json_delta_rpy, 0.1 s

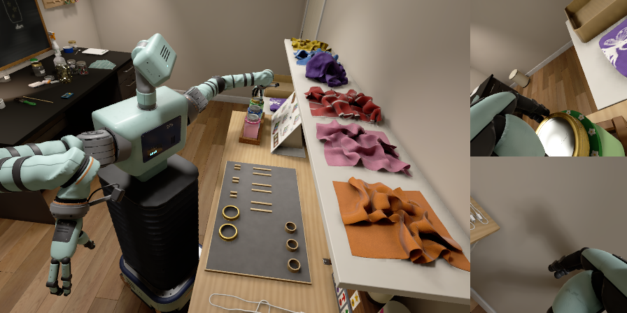R 358 -459 322, 0 0 -100, 50 -87 0, 81, tips 13 -10 103, 18 89 104, 3 90 105. L 30 821 151, 0 0 -100, 83 -56 0, 81, tips 13 8 104, 18 -87 105, 4 -87 106. Base. Camera 758 -533 852, -42 67 -61, 81 58 7

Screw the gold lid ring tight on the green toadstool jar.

{"right": {"position": {"x": -0.4, "y": -0.1, "z": 0.1}}, "left": {"grip": 0.99, "thumb": {"thumb_x": 0.0, "thumb_y": -2.9, "thumb_z": 0.5}, "index": {"index_x": 0.0, "index_y": 1.4, "index_z": 0.5}, "middle": {"middle_x": -0.1, "middle_y": 1.0, "middle_z": 0.0}}}
